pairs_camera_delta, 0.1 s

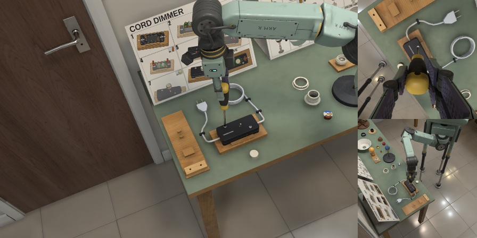R 117 -83 944, 22 59 78, 15 -81 57, 31. Base. Camera 966, -15 -58 -80

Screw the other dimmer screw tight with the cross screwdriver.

position x=+1 y=+0 z=+4 rotation rx=+4.2 ry=+16.1 rz=+22.5 grip=-31 | base forward=+0 left=+0 turn_left=+0.0
